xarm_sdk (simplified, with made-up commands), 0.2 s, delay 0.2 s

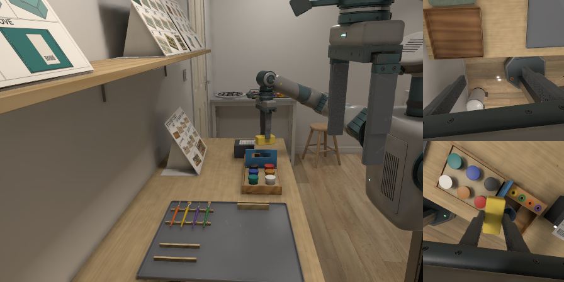R 382 -579 200, 1 2 -100, 28 -96 -2, 41. L 395 394 477, 0 0 -100, 0 -100 0, 128. Base. Camera 594 861 627, 3 -95 -30, -100 -2 -4
right.set_servo_cartesian([381.6, -578.8, 199.6, -178.8, -0.8, 16.1])
right.set_gripper_position(271)
left.set_servo_cartesian([395.0, 394.5, 476.8, 179.9, 0.1, 0.0])
left.set_gripper_position(850)
base.move(0.0, 0.0, 0.0)

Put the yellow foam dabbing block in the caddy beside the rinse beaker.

right.set_servo_cartesian([364.8, -697.7, 148.8, -179.8, 0.1, -3.1])
right.set_gripper_position(265)
